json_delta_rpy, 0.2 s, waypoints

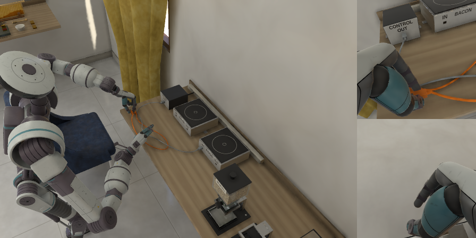R 634 79 118, 78 63 -4, 38 -42 83, 16, tips 22 33 153, 23 83 155, 8 54 93. L 572 345 60, 1 -33 -94, -97 -22 6, 0, tips 21 -43 153, 24 -72 155, 9 -54 81. Base. Camera 328 -1290 1561, 24 67 -70, 94 -34 0

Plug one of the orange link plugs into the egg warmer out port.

{"right": {"position": {"x": -19.2, "y": 11.5, "z": 2.2}, "rotation": {"roll": -2.8, "pitch": -3.2, "yaw": 3.6}, "thumb": {"thumb_x": 0.1, "thumb_y": 0.1, "thumb_z": 0.0}, "index": {"index_x": -0.1, "index_y": -0.2, "index_z": 0.0}, "middle": {"middle_x": -0.1, "middle_y": 0.1, "middle_z": 0.2}}, "left": {"position": {"x": 18.2, "y": -38.4, "z": 24.0}, "rotation": {"roll": 0.7, "pitch": 4.5, "yaw": -8.0}, "thumb": {"thumb_x": 3.0, "thumb_y": -16.0, "thumb_z": -5.0}, "index": {"index_x": 3.0, "index_y": 16.0, "index_z": -6.0}, "middle": {"middle_x": 0.0, "middle_y": -1.0, "middle_z": -1.8}}, "base": {"forward": 0.1, "left": 0.0, "turn_left": 0.0}}
